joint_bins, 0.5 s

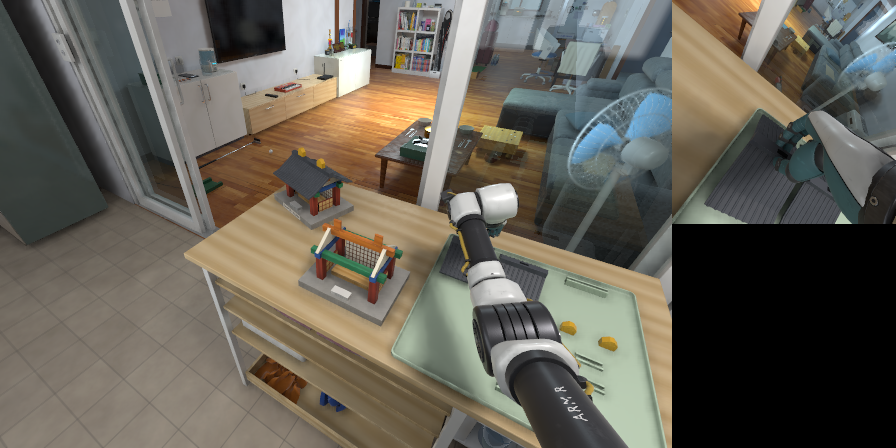R joints 53 28 45 0 -65 28, 613 -568 81, 0 0 -100, 70 -71 0, 11, tips 15 35 124, 24 60 125, 6 60 125, -10 40 63, -21 39 57. Torso joints 354. Base. Camera 94 -30 630, 77 -22 -60, -27 -96 1

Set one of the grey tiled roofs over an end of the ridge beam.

142 126 165 123 78 124 0 128 128 128 128 128 128 128 128 128 128 129 125 127 129 125 128 128 128 128
